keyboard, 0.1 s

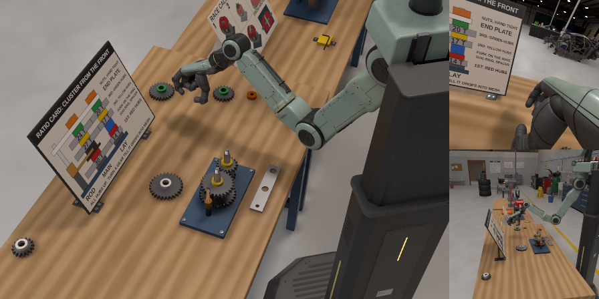R -115 1355 1434, -18 95 -26, -79 1 61, 25, tips 22 26 129, 22 87 130, 8 53 89, -13 49 79. Base. Camera 1464, 0 75 67, 100 0 0

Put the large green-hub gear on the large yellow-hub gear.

> a11 f6 w19 e2
